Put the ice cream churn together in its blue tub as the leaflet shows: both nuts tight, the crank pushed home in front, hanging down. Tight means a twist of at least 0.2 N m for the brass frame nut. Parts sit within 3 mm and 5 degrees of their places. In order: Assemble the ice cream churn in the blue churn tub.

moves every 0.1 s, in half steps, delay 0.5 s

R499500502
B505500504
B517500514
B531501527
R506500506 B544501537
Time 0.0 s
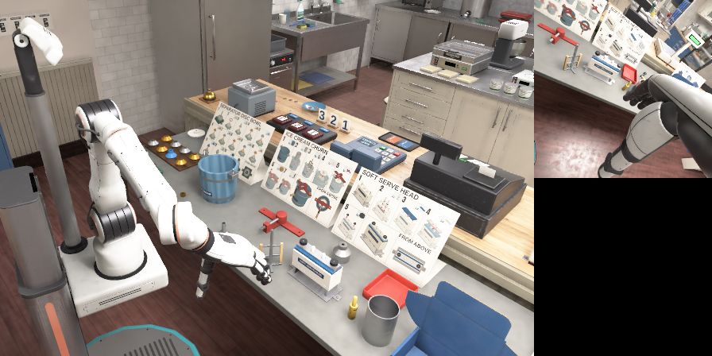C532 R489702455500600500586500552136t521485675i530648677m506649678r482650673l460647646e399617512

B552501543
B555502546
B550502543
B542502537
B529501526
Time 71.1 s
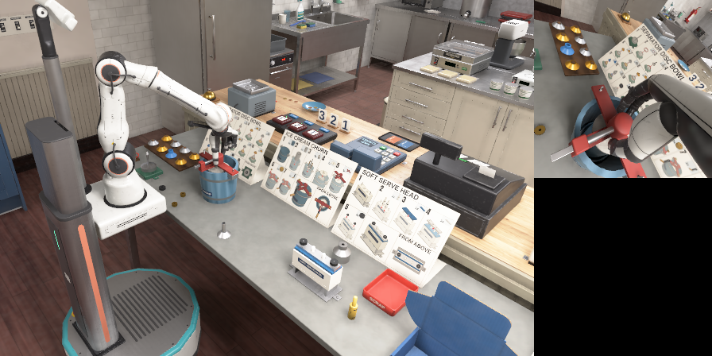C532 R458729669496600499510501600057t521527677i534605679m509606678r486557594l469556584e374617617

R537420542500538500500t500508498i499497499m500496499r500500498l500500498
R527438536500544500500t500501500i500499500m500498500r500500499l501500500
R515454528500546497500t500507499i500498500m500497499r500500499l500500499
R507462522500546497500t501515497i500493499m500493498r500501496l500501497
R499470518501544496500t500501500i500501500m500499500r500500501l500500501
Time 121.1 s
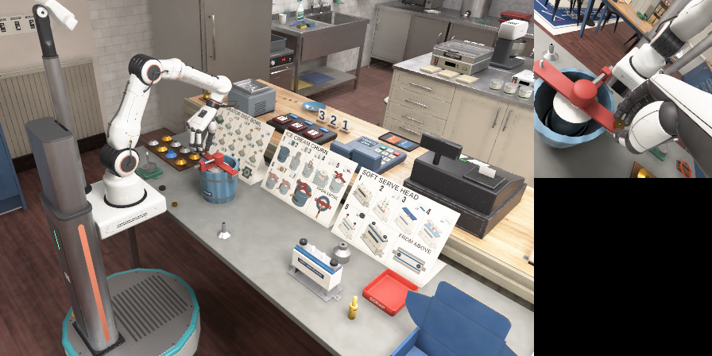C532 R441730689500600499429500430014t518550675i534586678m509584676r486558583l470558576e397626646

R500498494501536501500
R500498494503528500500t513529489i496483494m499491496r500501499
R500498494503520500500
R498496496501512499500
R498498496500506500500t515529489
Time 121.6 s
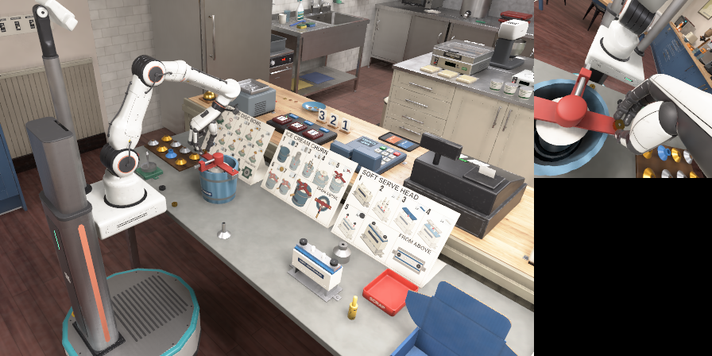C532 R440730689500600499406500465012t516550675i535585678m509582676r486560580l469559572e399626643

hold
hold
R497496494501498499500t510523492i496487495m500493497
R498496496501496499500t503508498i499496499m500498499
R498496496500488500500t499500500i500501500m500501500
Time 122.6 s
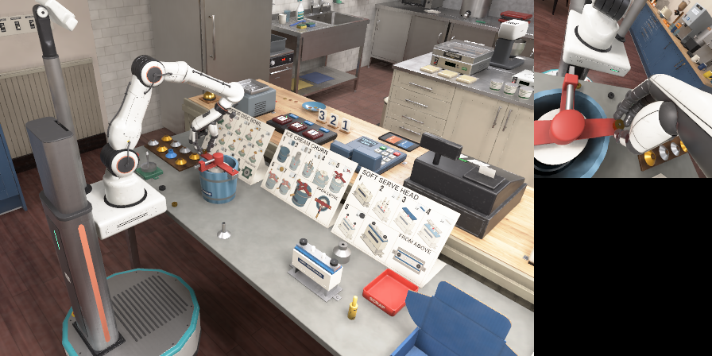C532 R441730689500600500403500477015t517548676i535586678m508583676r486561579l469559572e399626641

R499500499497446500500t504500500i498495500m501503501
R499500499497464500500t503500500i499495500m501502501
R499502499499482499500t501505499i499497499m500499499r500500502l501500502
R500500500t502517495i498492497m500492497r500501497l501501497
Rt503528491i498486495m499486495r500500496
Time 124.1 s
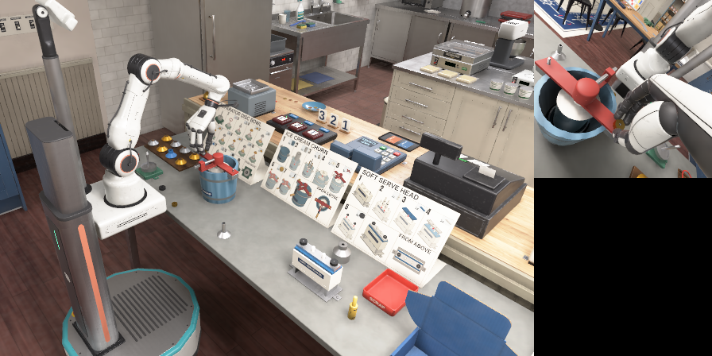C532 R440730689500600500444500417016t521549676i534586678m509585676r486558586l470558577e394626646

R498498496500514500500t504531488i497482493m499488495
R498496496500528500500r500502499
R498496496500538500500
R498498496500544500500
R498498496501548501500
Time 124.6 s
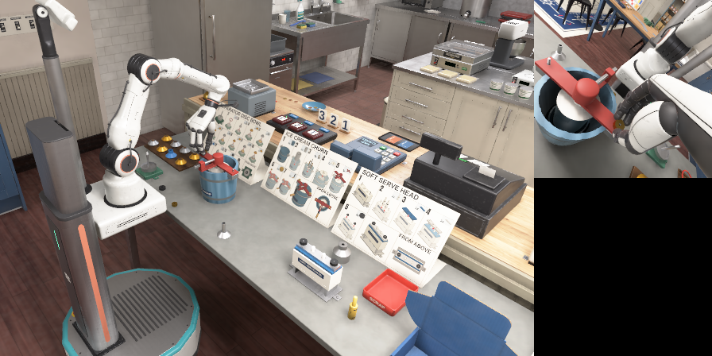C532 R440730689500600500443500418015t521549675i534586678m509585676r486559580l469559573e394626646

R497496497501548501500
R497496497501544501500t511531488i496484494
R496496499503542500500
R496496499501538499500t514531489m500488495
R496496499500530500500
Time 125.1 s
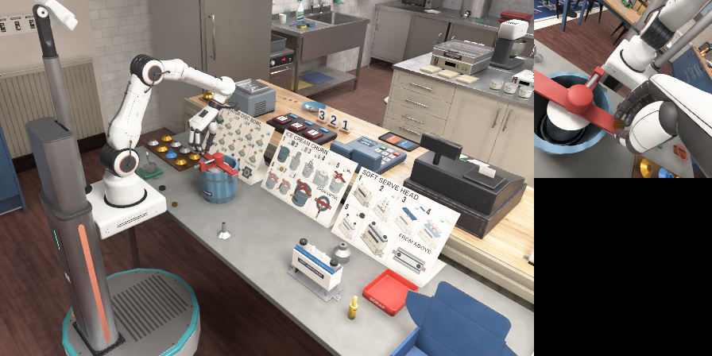C532 R441730688500600499421500439013t516550675i534584677m508584676r486561579l469559573e398626645

R498498496501522501500
R500498494503514500500t515532488i496482494m500492497
hold
R497498494
hold
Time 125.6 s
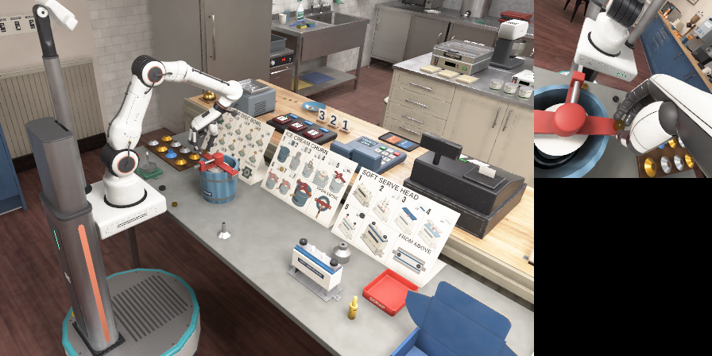C532 R440730689500600499403500475012t515550675i534585678m508581675r486561579l469559573e399626641

Rt517532487i496481492
Rt509516495i498490497m500496498
R498498493500500500500t499500500i500500501m500500501
R500498494500494500500t500499500i500501500m500501500
R498498496500482500500t500499500i500502500m500502500
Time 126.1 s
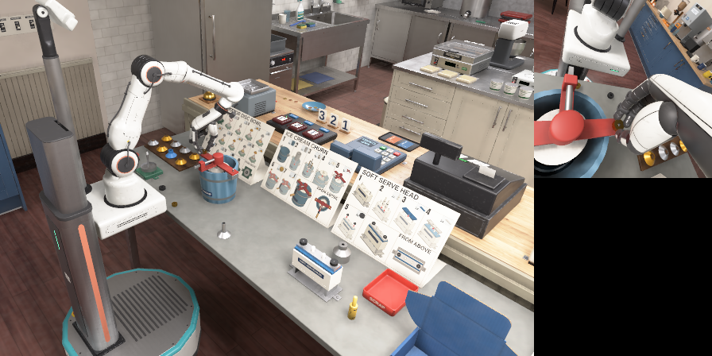C532 R440730689500600500402500480012t515550675i534585678m508581675r486561579l469559573e399625640

R498498496500464500500t501499499i500502499m500502499
R500498497499444499500t501499500i500503500m500503500
R499500499499432499500t504494500i500505500m501508501r500498505l501498503
R497500500497430500500t506494501m501510502l501496505
R499500499497438500500t506503501i499494500m501504502r500497513l501497511
R500500500499454499500i499494500m501502501
R499500499499472499500t502505500i500493499
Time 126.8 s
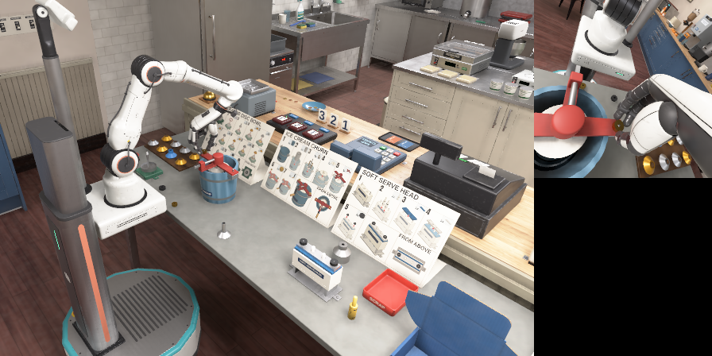C532 R440730688500600501411500455019t514546675i534588678m508584676r486561579l469559573e398626643

R499500499t501500500i500498499m500499500
Rt501512497i499492498m499493498r500500499l500500499
R499500499500500500500t502525491i497487495m499487495r500500496l501500496
R499498499t503533487i497483494m499485494
R497498497500506500500i497482494m500490496r500500496l501501496
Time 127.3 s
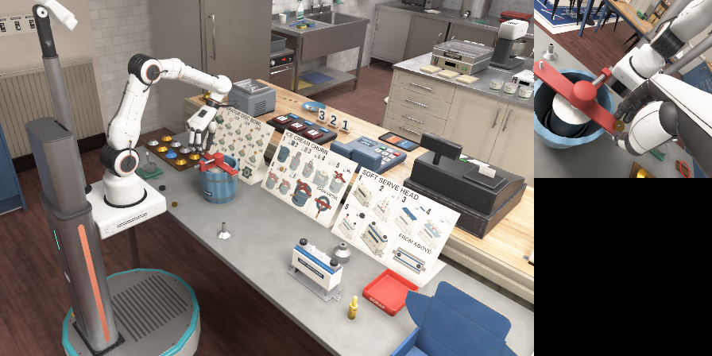C532 R440730688500600501442501418022t521546677i534587679m509592678r486557593l470555584e394625646

R497498497500516500500t503531488i497481493m500490496r500500496l501501496
R498498496501528501500r500501496
R498498496501538501500r500501496l500501497
R497498497500544500500i496483494r500501496l500501497
R497498497500548500500
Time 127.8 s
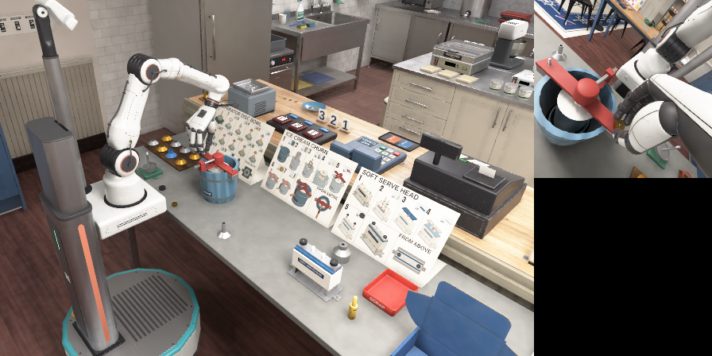C532 R440730689500600500444500417015t522549676i534585678m508585676r486557590l470556581e394626646

R496498496501546501500t508531488r499501497l500501497
R496498496501546501500
R496498499503542500500t512530488r499502498l500501498
R496496499503536500500
R496496499501530501500t515530489m499489495r500502499l500501499
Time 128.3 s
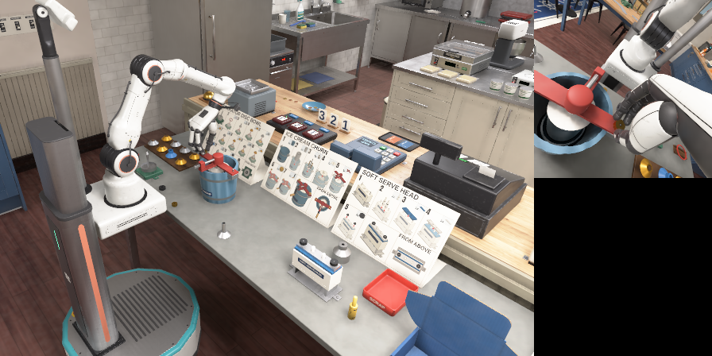C532 R441730688500600499421500439014t517549675i535583678m509585676r486558583l470558575e398626645

R496498499501522501500
R496498499503514500500t517530489m500488495r500501499
hold
hold
Rt514523492i496488495m499491496
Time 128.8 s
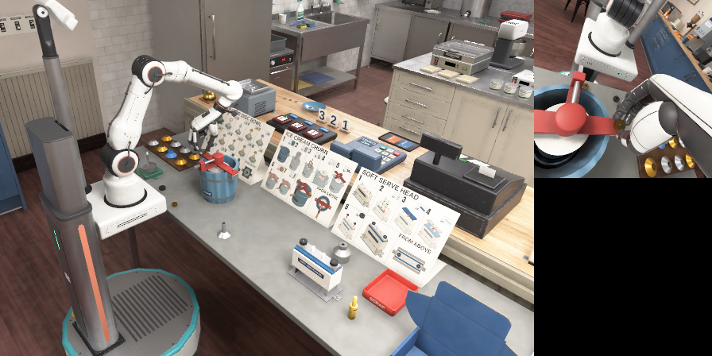C532 R441730688500600499404500473012t513550675i535582677m509586676r486560580l469559572e399626641

Rt505508498i498496499m499497499
Rt500499500i500501500m500501500
Rt500499500i500501500
Rt500499500i500501500m500502500
Rt501499500i500501500m500503500
Rt502494500i500507500m500507501r500499502l500499502
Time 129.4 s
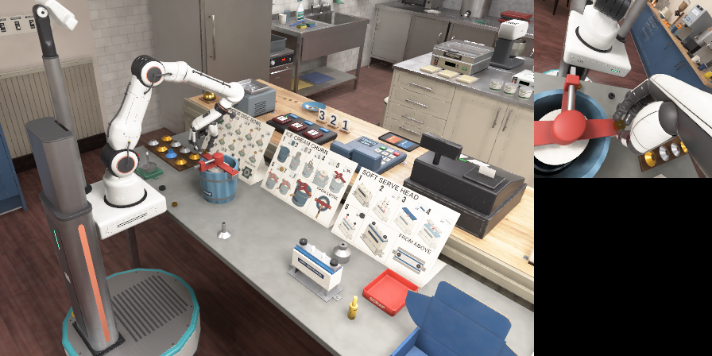C532 R441730688500600500402500480014t513549675i535583678m508586676r486561580l469560572e399625640

Rt506492501i500509500r500496505
R499498499t507493501i499506500m500503501r500498508l501497507
Rt506497501i498502500r500499506l502496506
Rt503500501r500500503l501498507
Rr500500503l501499505
Rr500500503l500501504
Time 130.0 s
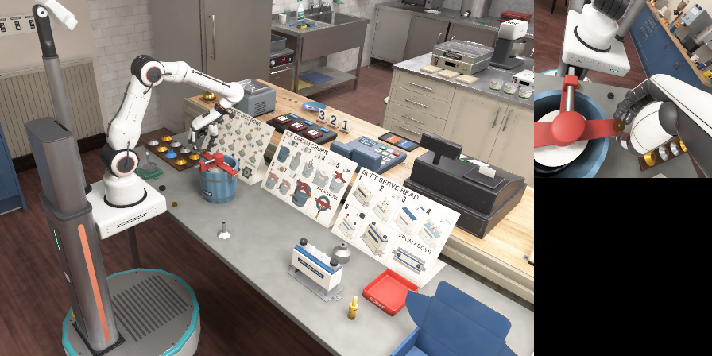C532 R440730688500600500402500481028t515542675i536591678m509593677r486559582l468559573e399625640

Rr500500503l501500503
Rt501500500r500500503
R500496497r500500503
R500478497
R497458494t500497500i500503500m500503501
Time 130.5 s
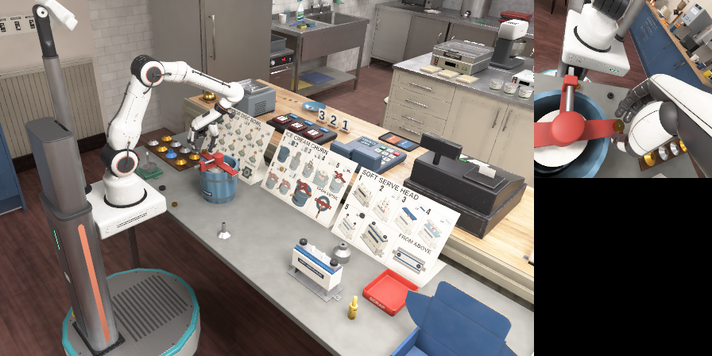C532 R440730688500600500402500481032t521540677i534593678m508593677r486558589l470555582e399625640

R486444479500496500500t500495500i500505500m500505501
R474440463500490500500
R458442437497484500500
R444450413497478500500
R435470399499474501500
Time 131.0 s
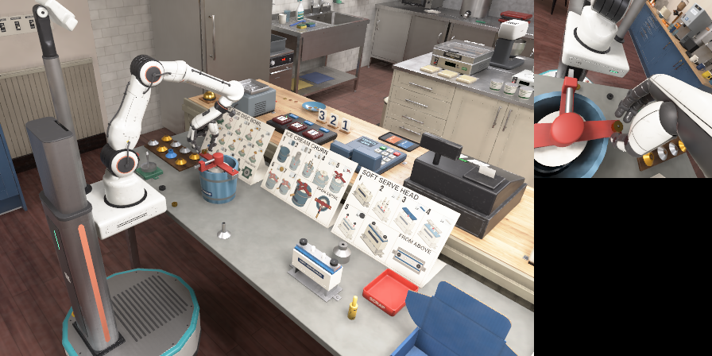C532 R440724687500600501402500480035t521538677i534595678m508594678r486558594l470555585e397624638

R435494399497474503500
R439528404494476503500
R445558415494478503500
R459586435494480503500
R470604453496484502500
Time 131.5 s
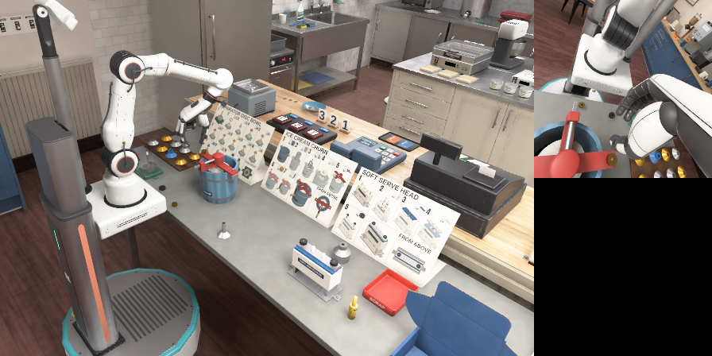C532 R428712669501600502407502464042t521535677i534598678m508598678r486558594l470555585e379617624

R482616470497490503500
R489614482499494501500
R494608492
R496598496
R498568496
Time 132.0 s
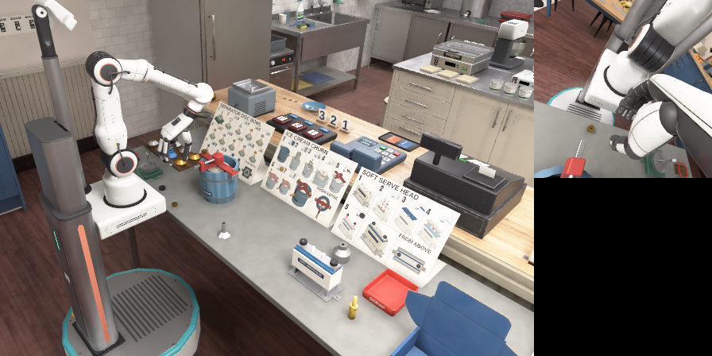C532 R415734648500600500416501446042t521535677i534598678m508598678r486558594l470555585e369616616

R500540497
R500516500
hold
hold
hold
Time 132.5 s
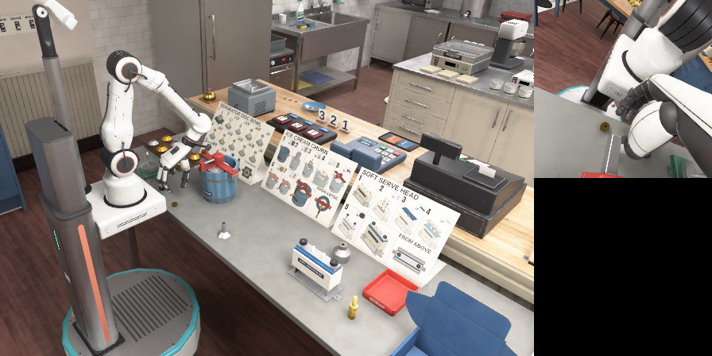C532 R414759647500600499417499444042t521535677i534598678m508598678r486558594l470555585e384619628

R500500497
hold
R500490500
R500472500
R500448500
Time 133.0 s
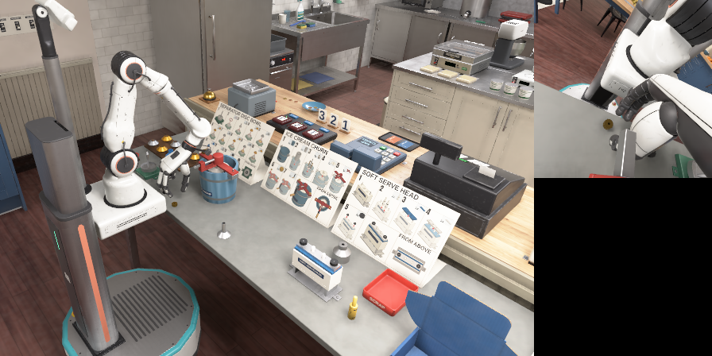C532 R414761647500600500417500444042t521535677i534598678m508598678r486558594l470555585e385619628

R499424499
R501410499
R501404499
R500406500
R501410501
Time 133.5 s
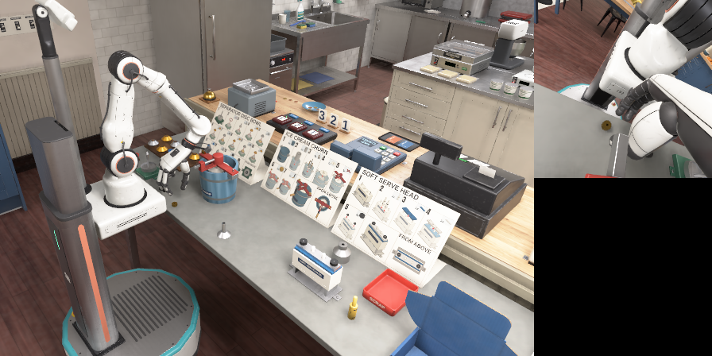C532 R414752647500600500417500444042t521535677i534598678m508598678r486558594l470555585e381618625

R501426501
R501450501
R501474499
R501490499
hold
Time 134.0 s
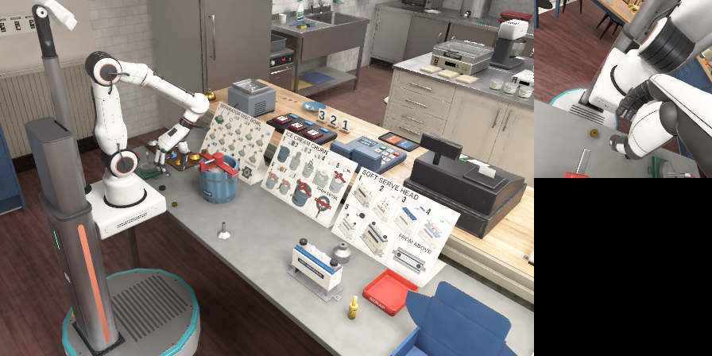C532 R414729647501600501417501444042t521535677i534598678m508598678r486558594l470555585e366616614

hold
hold
hold
R501500501
hold
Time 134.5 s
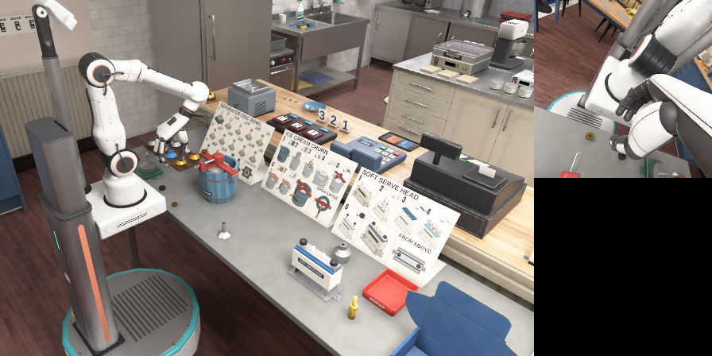C532 R414721647500600500417500444042t521535677i534598678m508598678r486558594l470555585e364617612

hold
hold
B499497500
B497487500
B494473500
B491460500
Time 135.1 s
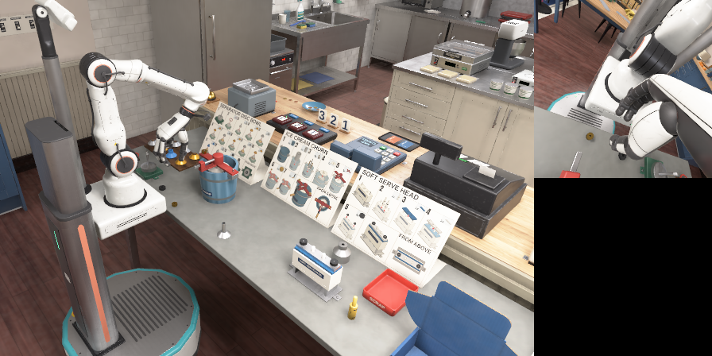C532 R414722647500600500417500444042t521535677i534598678m508598678r486558594l470555585e364617612

B489451500
B488446501
B487443501
B488444500
B489450500
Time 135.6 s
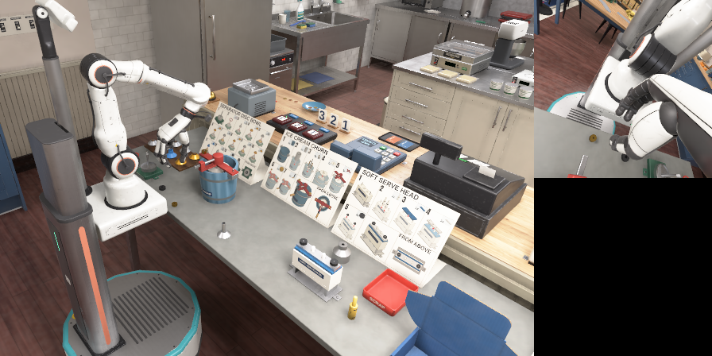C532 R420722638500600499417500444042t521535677i534598678m508598678r486558594l470555585e370617603

B491458500
B493469500
B496483500
hold
hold
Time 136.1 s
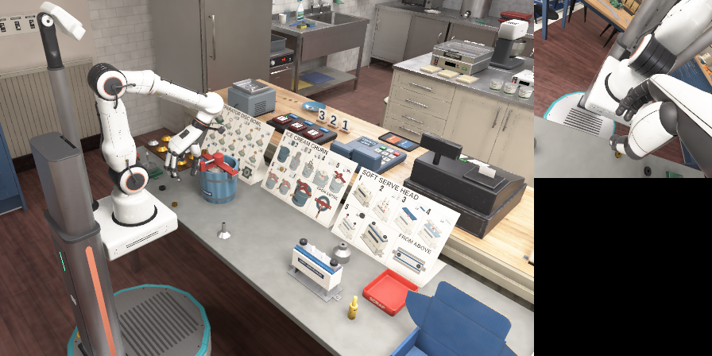C532 R434721613500600500417500444042t521535677i534598678m508598678r486558594l470555585e386617577

hold
hold
hold
hold
R500494500
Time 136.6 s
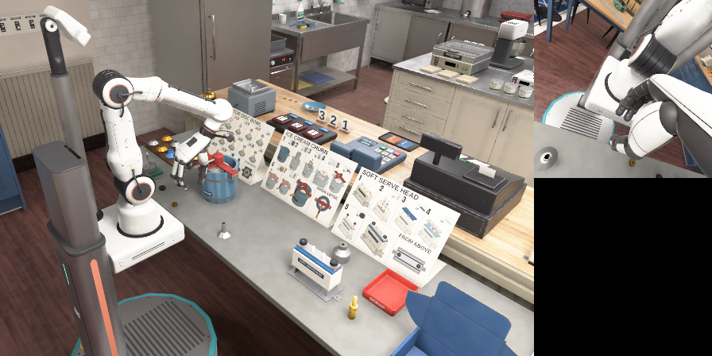C532 R440722604500600500417500444042t521535677i534598678m508598678r486558594l470555585e390617569

R496490504500498500500
R484500520500482500500
R469516539500466500500
R457534556500454500500
R450548566500446500500
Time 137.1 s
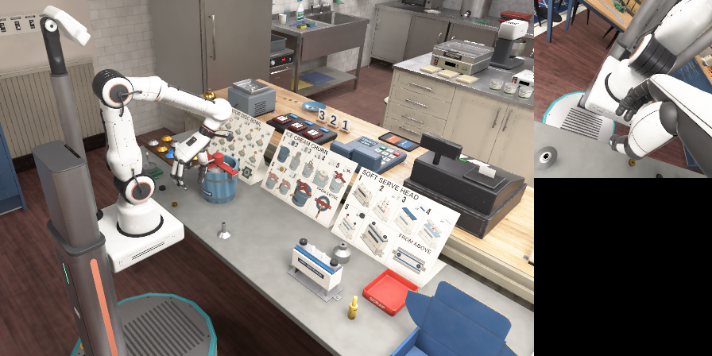C532 R440721604500600500417500444042t521535677i534598678m508598678r486558594l470555585e390617569

R446558570501444501500
R443564570503444503500
R445566569504444504500
R449564567504444504500
R448568566504442504500
